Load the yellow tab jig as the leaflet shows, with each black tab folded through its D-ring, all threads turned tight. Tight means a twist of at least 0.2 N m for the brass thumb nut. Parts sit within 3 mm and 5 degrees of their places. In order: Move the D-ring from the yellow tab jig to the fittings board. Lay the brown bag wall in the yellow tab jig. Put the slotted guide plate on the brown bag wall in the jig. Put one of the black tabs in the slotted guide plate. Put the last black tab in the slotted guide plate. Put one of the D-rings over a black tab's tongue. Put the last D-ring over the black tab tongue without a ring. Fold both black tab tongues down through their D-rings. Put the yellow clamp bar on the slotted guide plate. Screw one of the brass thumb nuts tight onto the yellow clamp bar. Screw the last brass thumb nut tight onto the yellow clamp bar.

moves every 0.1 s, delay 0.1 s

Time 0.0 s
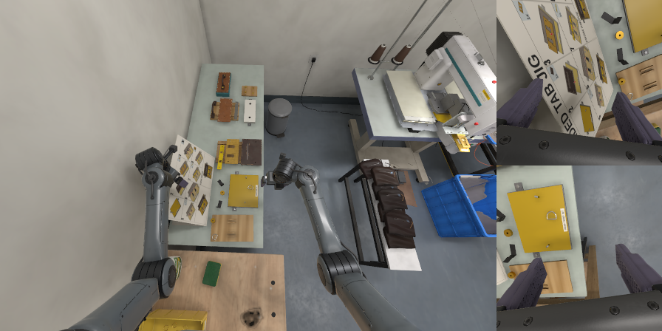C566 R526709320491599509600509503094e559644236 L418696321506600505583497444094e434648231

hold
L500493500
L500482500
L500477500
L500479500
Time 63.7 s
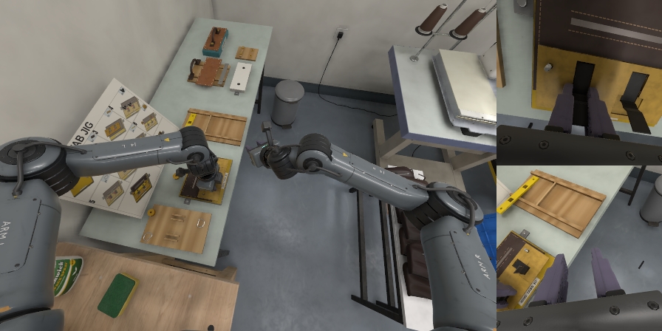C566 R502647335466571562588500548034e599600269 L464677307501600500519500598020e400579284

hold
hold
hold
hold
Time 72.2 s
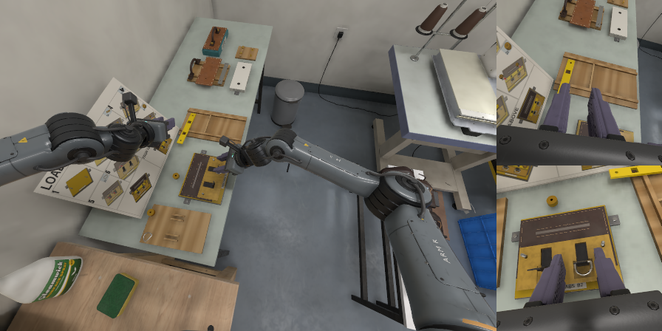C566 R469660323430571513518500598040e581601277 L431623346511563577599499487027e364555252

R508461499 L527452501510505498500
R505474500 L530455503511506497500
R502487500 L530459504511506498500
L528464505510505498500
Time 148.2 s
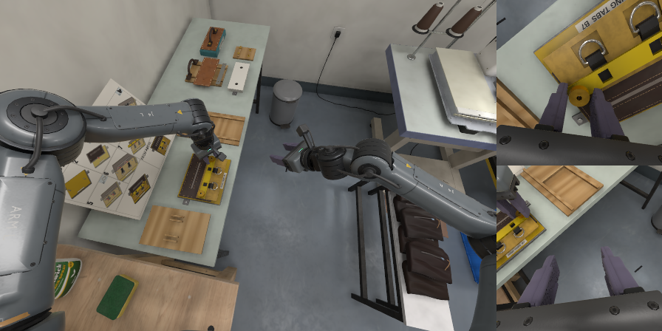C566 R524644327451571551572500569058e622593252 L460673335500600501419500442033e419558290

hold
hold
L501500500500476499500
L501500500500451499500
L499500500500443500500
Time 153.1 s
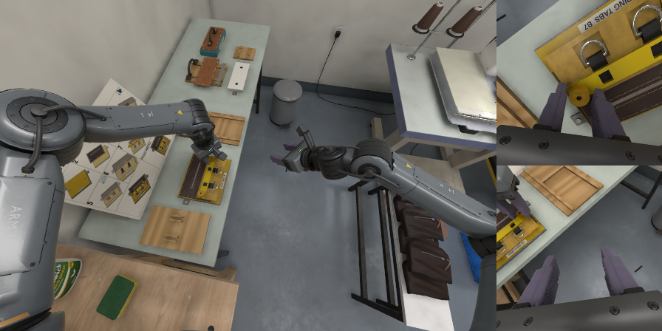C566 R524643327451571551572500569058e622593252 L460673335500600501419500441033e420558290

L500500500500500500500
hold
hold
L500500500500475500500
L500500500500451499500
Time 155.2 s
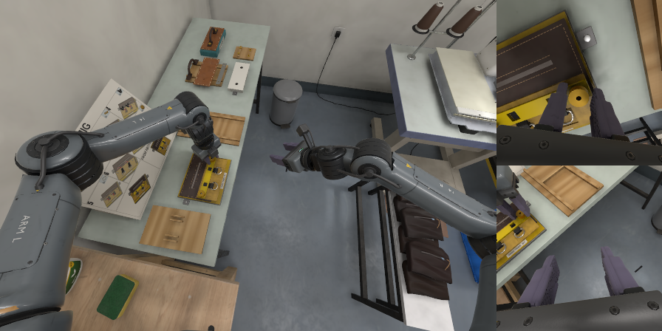C566 R524644328451570551572500569058e622593252 L460673335500600501561499579033e410580287

L500499500500443500500e501497501
L500500500500443499481e499500500
L500500500500443499500e499500500
L500500500500451500500e502499501
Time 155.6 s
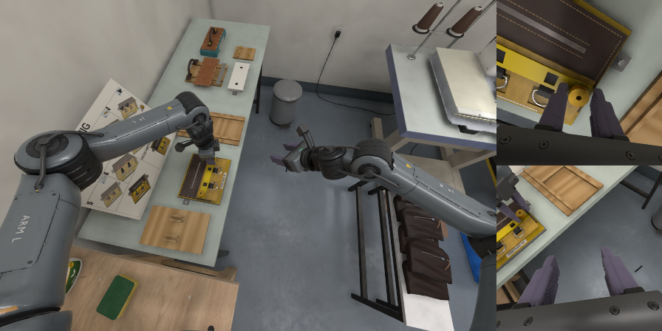C566 R524644327451571551572500569058e622593252 L460673335500600501479499598033e410579287

L500500500500492500500e502490502
L500500501500535500500
L500500500500553501500
L500500500500557501500
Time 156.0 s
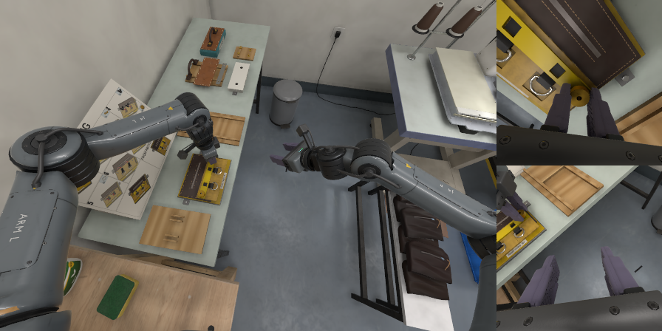C566 R524644327451571551572500569058e622593252 L460674335500600501465500594025e411576288

L500500500500558500500e505486504
L500500501500557500500
L500500501500557500500
L500500501500557501500
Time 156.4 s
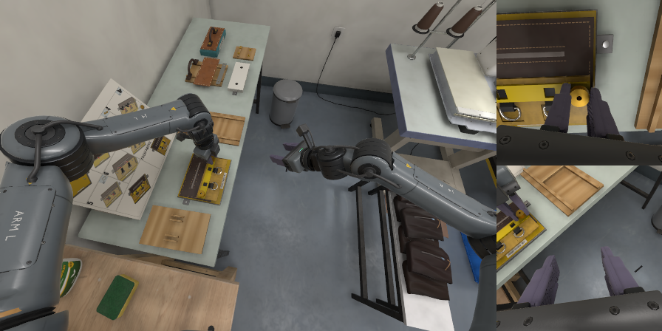C566 R524644327451571551572500569058e622593252 L460673335500600500549500587025e413570289

L500500500501557501500
L500500500501557500500
L500500500500557500500
L500500501500557500500e504492501
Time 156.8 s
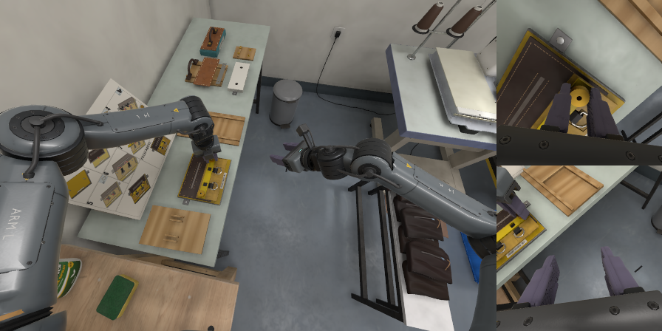C566 R524643327451571551572500569058e622593252 L460673335500600501598500518025e415565290

L500500501500557501500e502497501
L500500501500557501500e500501501
L500500500500557500500e498501500
L500500500500557500500e498501500
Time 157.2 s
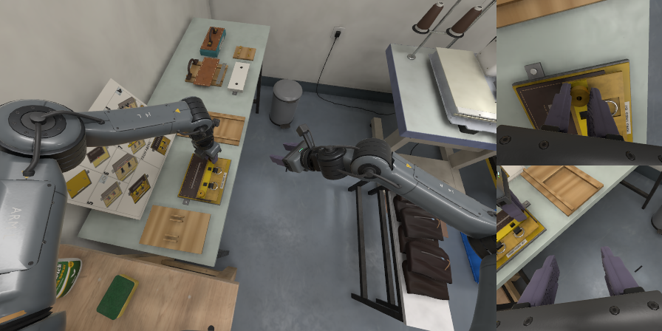C566 R524644327451571551572500569058e622593252 L460674335500600500577500436025e416563290

L500500500500557501500e499500501
L500500501500557501500e501500501
L500500501500557500500e501500500
L500500501500557500510
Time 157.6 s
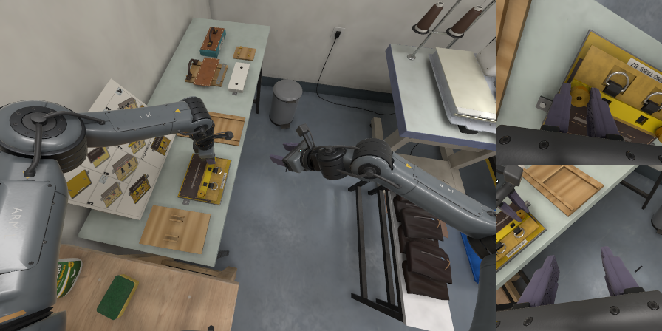C566 R524644327451570551572500569058e622593252 L460674335500600500500500400025e416563290

L500500501500557500508
L500500501500553500500
L500500501500533500500
L500500500500511500500
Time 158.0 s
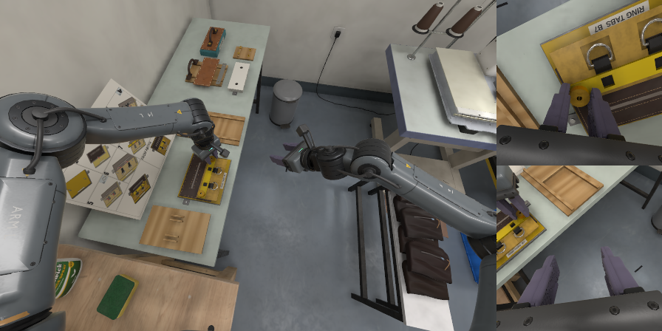C566 R524644327451571551572500569058e622593252 L460674335500600500425500434034e419559290

hold
hold
hold
hold
L500500500500476500500
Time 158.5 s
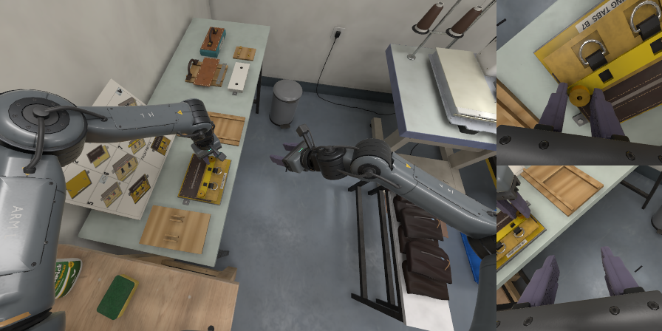C566 R524644327451571551572500569058e622593252 L460674335500600500419501442033e420559290

L500500500500451500500
L499500500500443500500
L500500500500443500500
L500501500500443500500
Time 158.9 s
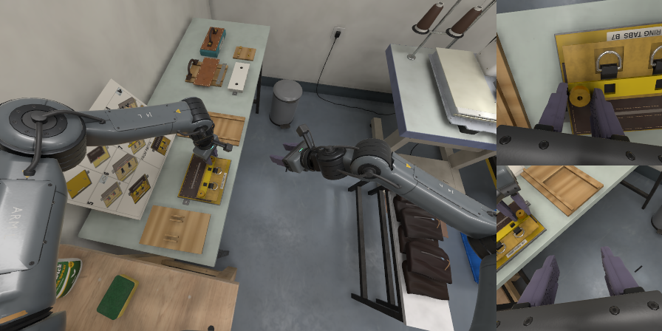C566 R524644327451571551572500569058e622593252 L460674335500600500464501407033e416563290

L500500500500444500500
L500500500500443500500
L500500500500443500500
L500501500500443500500
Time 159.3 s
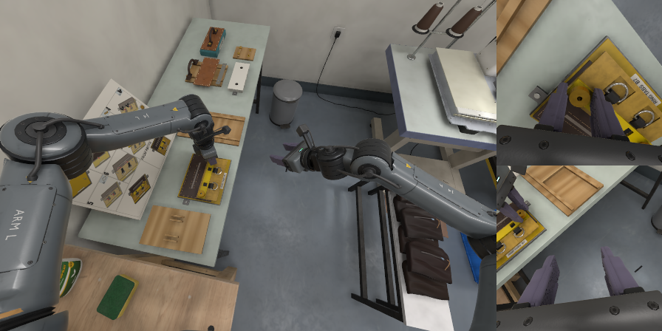C566 R524644327451571551572500569058e622593252 L460674335500600500549500413033e413570289

L500500500501443500500
L500500499501443500500
L500500500500444499500
L500500500500443499500
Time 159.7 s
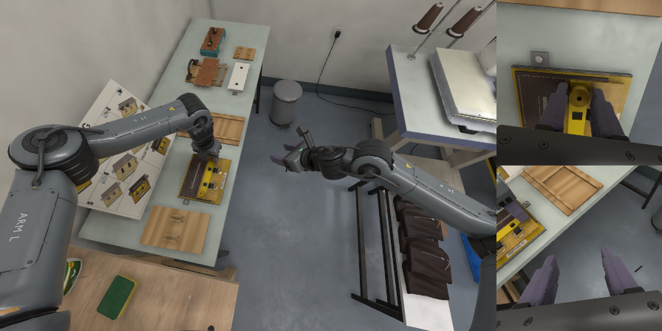C566 R524644327451571551572500569058e622593252 L460674335500600501598500482033e411576288

L500500500500443500500e501505500
L500500500500443500500e502501501
L501500500500443499500e501500501
L500501500500443499500
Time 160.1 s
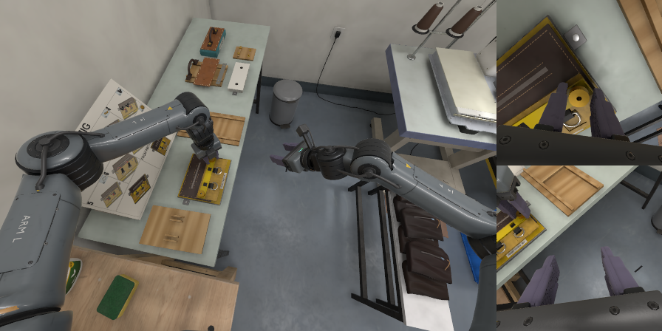C566 R524644327451571551572500569058e622593252 L460674335500600501577500564033e411580287

L500500500500443500500e500498500
L500500499500443500500
L501499500500443500481e501500500
L499501500499443499500e500498500
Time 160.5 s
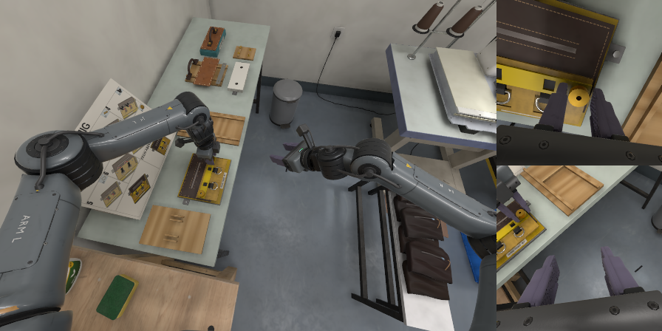C566 R524643327451571551572500569058e622593252 L460673335500600501500499600033e410580287

L500500501500451499500e501497501
L500500500500492500500
L500499501500535500500
L500499501500553500500e503486503
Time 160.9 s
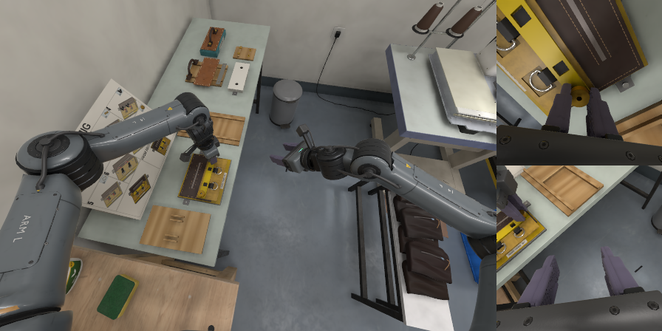C566 R524644327451571551572500569058e622593252 L460674335500600500448500585024e411579288

L500499501501557501500
L500499500501557501500
L500500500500557501500
L500500501500557500500
